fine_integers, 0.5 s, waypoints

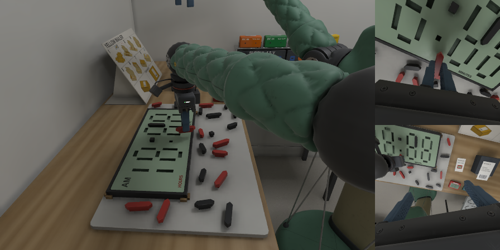R 555 -419 408, 0 0 -100, 0 -100 0, 110. L 632 -214 74, -1 0 -100, -17 -98 0, 13. Camera 832 403 450, -28 -82 -50, -94 33 -3
55499,-41881,40817,-31398,3,18,11000,63176,-21390,7390,31271,-2738,-89,1274

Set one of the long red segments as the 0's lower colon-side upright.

55541,-41862,40801,-31395,-2,34,11000,69576,-17464,6455,30718,-6362,-69,0
